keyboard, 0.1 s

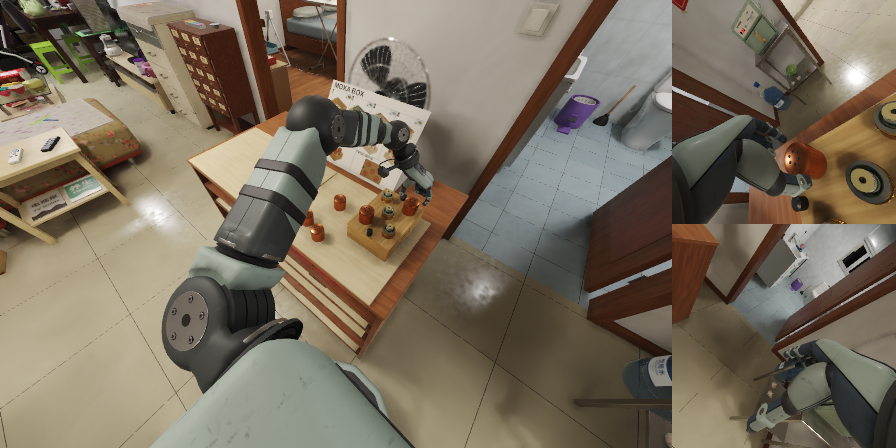R 535 329 -175, 1 100 0, 71 -1 70, 81, tips 13 -10 103, 18 89 104, 3 90 105, -11 90 102. L 231 482 469, 0 100 0, -91 0 41, 36, tips 13 -7 104, 13 -73 105, 5 -37 57, -8 -35 50. Base. Head 43 52. Camera 617, 0 79 61, 100 0 0

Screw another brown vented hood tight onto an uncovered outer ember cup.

R> s1 L> r1 q11 middle 0 0 1
